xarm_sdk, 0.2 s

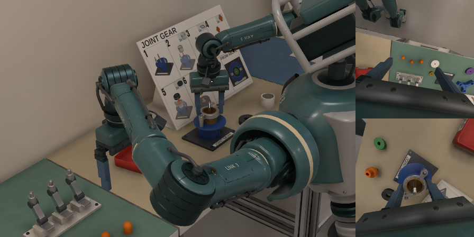R 485 -136 94, -1 0 -100, 70 71 0, 57. L 291 395 252, 0 0 -100, 0 100 0, 110. Base. Camera -476 1090 964, 58 -65 -50, -76 -65 -4
right.set_servo_cartesian([484.7, -136.0, 93.8, -179.9, -0.3, 135.5])
right.set_gripper_position(441)
left.set_servo_cartesian([291.2, 395.3, 251.5, -180.0, 0.0, -180.0])
left.set_gripper_position(850)
base.move(0.0, 0.0, 0.0)

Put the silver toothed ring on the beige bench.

right.set_servo_cartesian([484.7, -136.0, 95.8, -179.9, -0.3, 135.5])
right.set_gripper_position(364)
